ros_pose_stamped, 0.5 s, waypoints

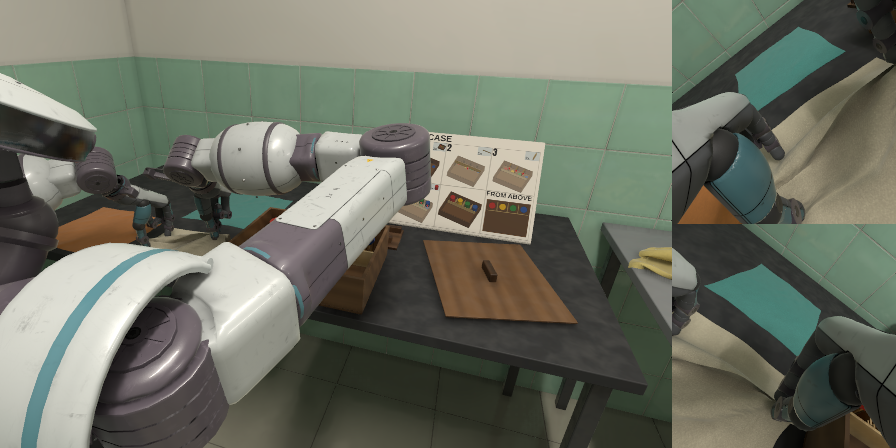R 731 82 855, 1 0 -100, 100 1 1, 0, tips 21 47 154, 25 65 155, 9 56 78. L 733 266 807, 1 0 -100, -99 16 -1, 36, tips 21 -19 153, 21 -97 155, 9 -54 93. Base. Camera -124 -430 1334, 88 20 -43, 23 -97 3
right_pose: {position: {x: 0.7315, y: 0.0819, z: 0.8548}, orientation: {x: 0.703, y: 0.711, z: 0.004, w: 0.004}}
right_gripper: {position: 0.0000}
right_thumb: {thumb_x: 0.0212, thumb_y: 0.0467, thumb_z: 0.1545}
right_index: {index_x: 0.0249, index_y: 0.0650, index_z: 0.1552}
right_middle: {middle_x: 0.0089, middle_y: 0.0559, middle_z: 0.0784}
left_pose: {position: {x: 0.7334, y: 0.2663, z: 0.8067}, orientation: {x: -0.650, y: 0.760, z: -0.002, w: 0.002}}
left_gripper: {position: 0.0358}
left_thumb: {thumb_x: 0.0210, thumb_y: -0.0192, thumb_z: 0.1534}
left_index: {index_x: 0.0212, index_y: -0.0967, index_z: 0.1549}
left_middle: {middle_x: 0.0086, middle_y: -0.0541, middle_z: 0.0928}
base: {forward: 0.0000, left: 0.0000, turn_left: 0.000}

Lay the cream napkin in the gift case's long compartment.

right_pose: {position: {x: 0.7315, y: 0.0818, z: 0.8548}, orientation: {x: 0.703, y: 0.711, z: 0.004, w: 0.004}}
right_thumb: {thumb_x: 0.0223, thumb_y: 0.0580, thumb_z: 0.1514}
right_index: {index_x: 0.0264, index_y: 0.0554, index_z: 0.1523}
right_middle: {middle_x: 0.0089, middle_y: 0.0553, middle_z: 0.0786}
left_pose: {position: {x: 0.7335, y: 0.2664, z: 0.7983}, orientation: {x: -0.650, y: 0.760, z: -0.002, w: 0.003}}
left_gripper: {position: 0.0340}
left_thumb: {thumb_x: 0.0211, thumb_y: -0.0221, thumb_z: 0.1534}
left_index: {index_x: 0.0212, index_y: -0.0949, index_z: 0.1549}
left_middle: {middle_x: 0.0086, middle_y: -0.0541, middle_z: 0.0929}
